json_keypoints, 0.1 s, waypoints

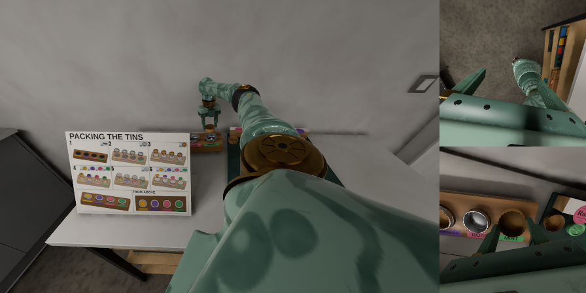R 380 -726 110, 1 0 -100, -71 -70 -1, 57. L 361 309 329, 0 0 -100, 0 -100 0, 110. Base. Head -70 39. Camera 86 -81 536, 27 -73 -63, -94 -34 0
{"right": {"points": [378.9, -726.0, 229.7, 407.0, -698.7, 109.9, 352.1, -752.7, 109.5]}, "left": {"points": [360.7, 309.4, 449.4, 360.7, 244.4, 329.4, 360.6, 374.4, 329.4]}, "base": [0.0, 0.0, 0.000], "head": [-1.220, 0.681]}

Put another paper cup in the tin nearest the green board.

{"right": {"points": [383.6, -724.4, 229.6, 411.6, -696.6, 110.0, 357.6, -751.1, 109.3]}, "left": {"points": [360.1, 309.6, 449.3, 360.1, 244.5, 329.3, 359.9, 374.5, 329.2]}, "base": [-0.1, 0.0, 0.000], "head": [-1.218, 0.681]}
